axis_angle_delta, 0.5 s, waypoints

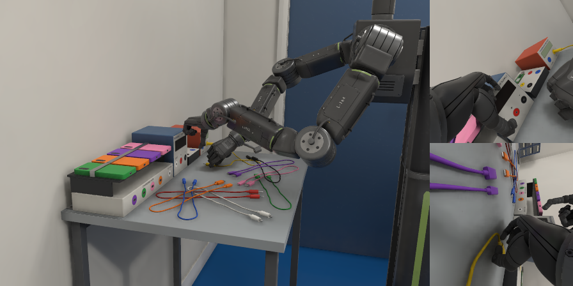R 572 38 824, 60 -15 -79, 29 96 3, 6, tips 15 26 91, 15 53 92, 5 37 62, -8 33 55, -18 32 50. L 613 131 938, 37 -21 -91, -78 46 -43, 44, tips 13 0 101, 13 -78 102, 6 -36 63, -8 -34 56, -17 -33 50. Base. Camera 175 1392 1255, 27 -93 -24, -96 -28 1

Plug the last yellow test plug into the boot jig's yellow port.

right position: 0.0 0.0 -0.4; rotation: 0.13 0.83 0.54 0.1; gripper: 0.1; thumb: -0.1 0.4 0.0; index: 0.0 -0.5 0.0; middle: 0.0 0.0 0.0; ring: 0.0 0.0 0.0; little: -0.1 0.0 -0.1
left position: 0.0 0.0 0.0; thumb: 0.0 -0.1 0.0; index: 0.0 0.0 0.0; middle: 0.0 0.0 0.0; ring: 0.0 0.0 0.0; little: 0.0 0.0 0.0
base: 0.0 0.0 0.0
